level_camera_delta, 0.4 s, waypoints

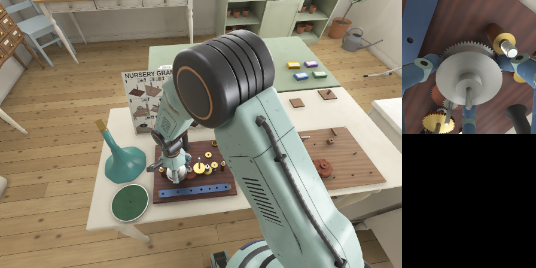R -100 707 331, 0 100 0, -10 0 99, 73, tips 0 -45 147, 39 22 147, -38 22 146. Base. Head -8 54. Camera 759, 0 81 59, 100 0 0

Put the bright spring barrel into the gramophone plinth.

R500449500500500500516t500492500i507504500m492504500 E499500
